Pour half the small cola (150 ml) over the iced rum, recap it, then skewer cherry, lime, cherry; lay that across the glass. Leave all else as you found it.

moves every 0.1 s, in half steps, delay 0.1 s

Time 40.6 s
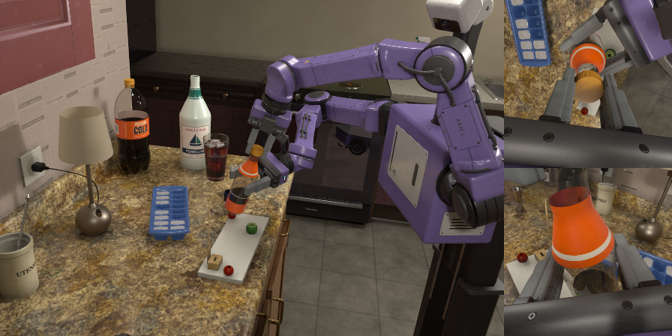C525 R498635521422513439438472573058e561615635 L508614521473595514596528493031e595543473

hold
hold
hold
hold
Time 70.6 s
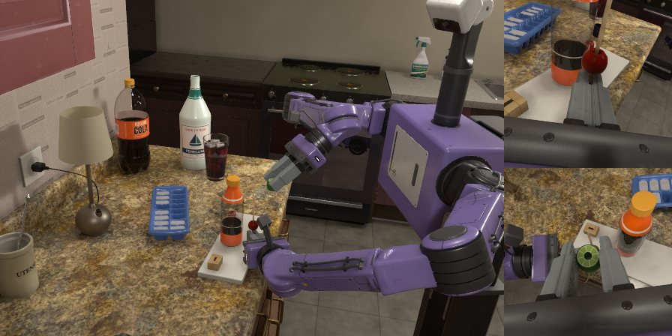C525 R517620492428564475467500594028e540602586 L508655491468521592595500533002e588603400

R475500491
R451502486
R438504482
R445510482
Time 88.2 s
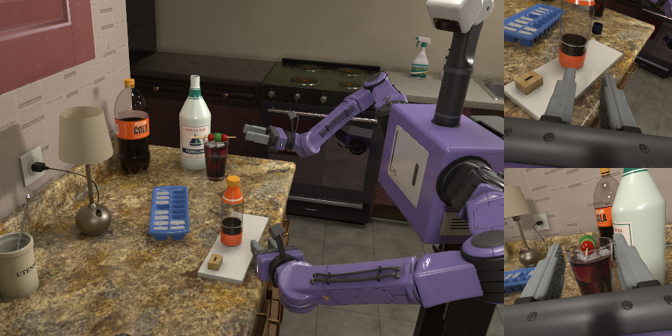C525 R503631615403479486485500599060e621598656 L514650474468521592594500533029e601600394

hold
hold
hold
hold
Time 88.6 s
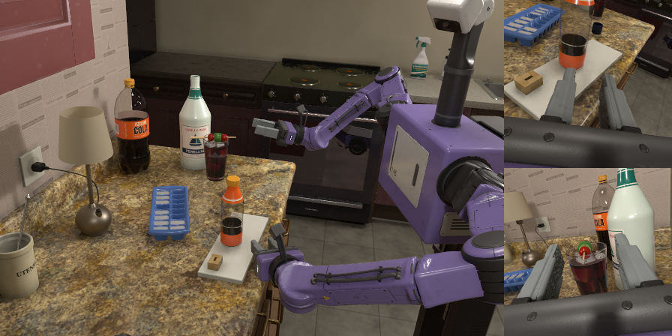C525 R507629617403479485485500599060e624596655 L514650474468521592594500533029e601600394

hold
hold
hold
hold
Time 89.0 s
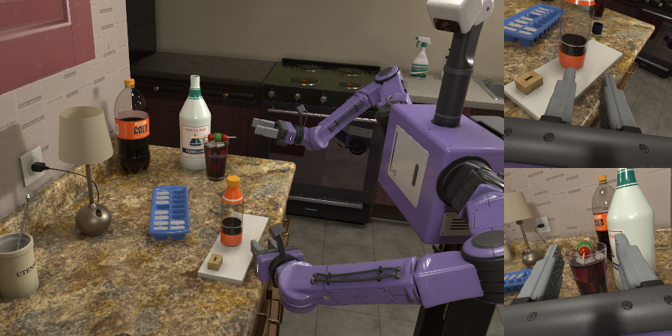C525 R507629617403479485485500599060e624596655 L514650474468521592594500533029e601600394

hold
hold
hold
hold
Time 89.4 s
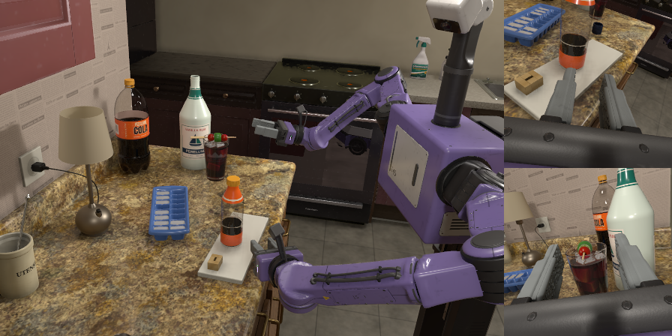C525 R507629617403479485485500599060e624596655 L514650474468521592594500533029e601600394

hold
hold
hold
hold
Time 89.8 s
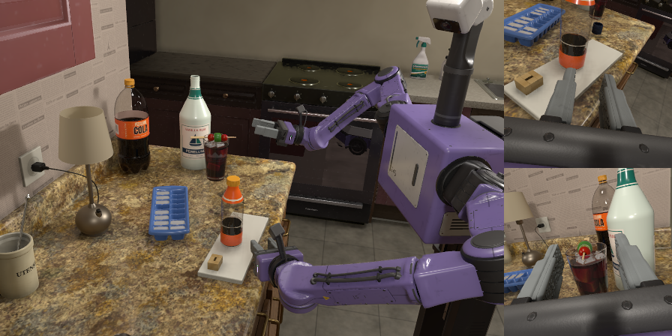C525 R506629617403479485485500599060e624596655 L514650474468521592594500533029e601600394

hold
hold
hold
hold
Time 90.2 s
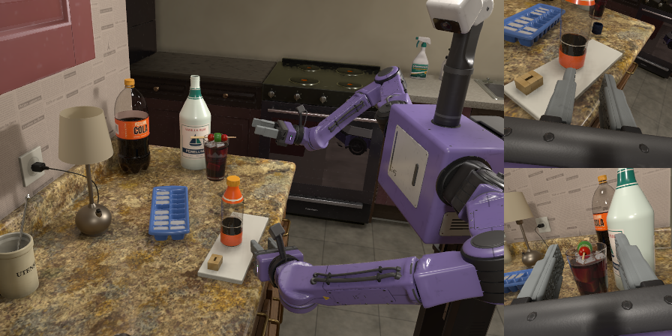C525 R507629617403479485485500599060e624596655 L514650474468521592594500533029e601600394

hold
hold
hold
hold
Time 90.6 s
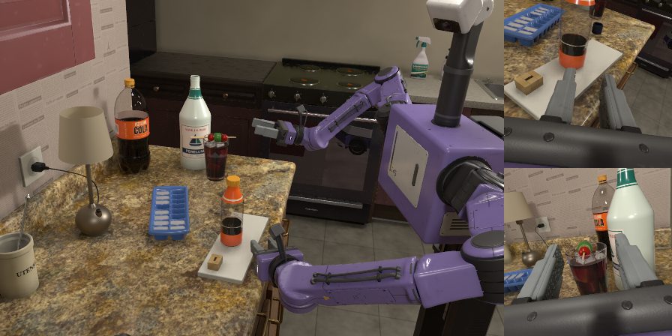C525 R507629617403479485485500599060e624596655 L514650474468521592594500533029e601600394

hold
hold
hold
hold
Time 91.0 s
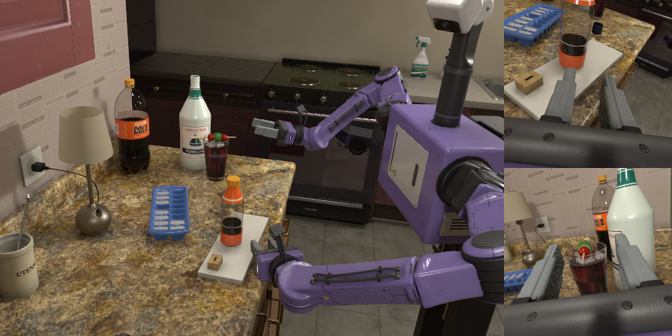C525 R507629617403479485485500599060e624596655 L514650474468521592594500533029e601600394

hold
hold
hold
hold
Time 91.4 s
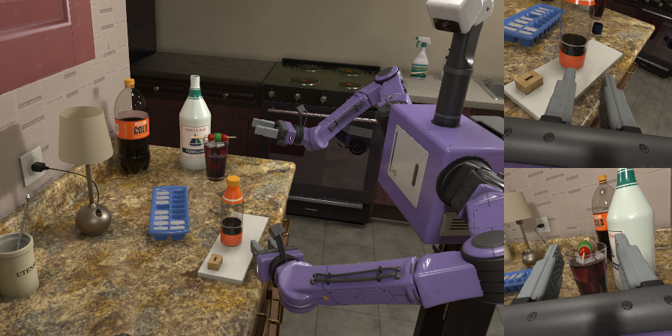C525 R507629617403479485485500599060e624596655 L514650474468521592594500533029e601600394

hold
hold
hold
hold
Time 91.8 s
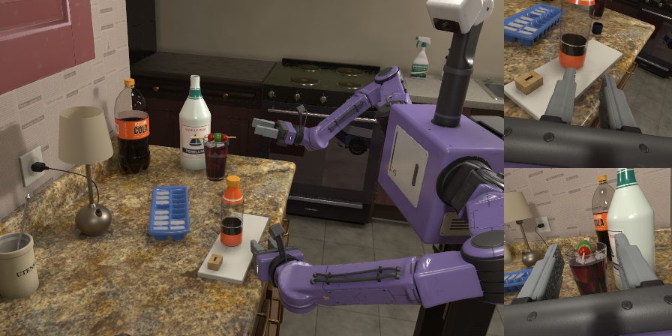C525 R507629617403479485485500599060e624596655 L514650474468521592594500533029e601600394

done
